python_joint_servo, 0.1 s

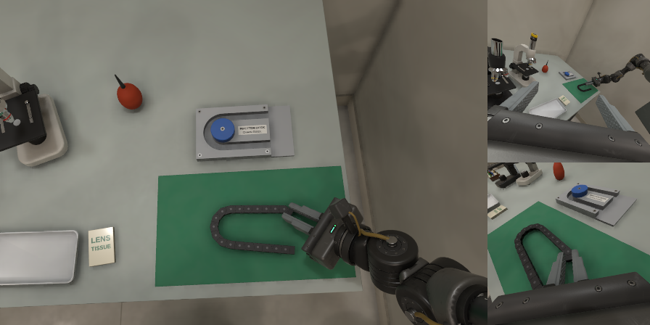R joints 45 105 -120 111 34 14 -112, 292 -573 19, 77 27 -58, 33 -95 -1, 14. L joints 56 37 -38 112 -53 14 -95, 514 54 285, 8 -98 -19, -97 -12 21, 110. Torso joints 689. Camera 220 -444 733, 28 -15 -95, -58 -81 -4
right.servo_j([0.781, 1.836, -2.091, 1.938, 0.596, 0.240, -1.954])
right.gripper.move(0.014)
left.servo_j([0.975, 0.652, -0.657, 1.962, -0.919, 0.253, -1.662])
left.gripper.move(0.110)
torso.move(0.689)

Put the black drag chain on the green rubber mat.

right.servo_j([0.781, 1.831, -2.096, 1.933, 0.602, 0.239, -1.953])
right.gripper.move(0.000)
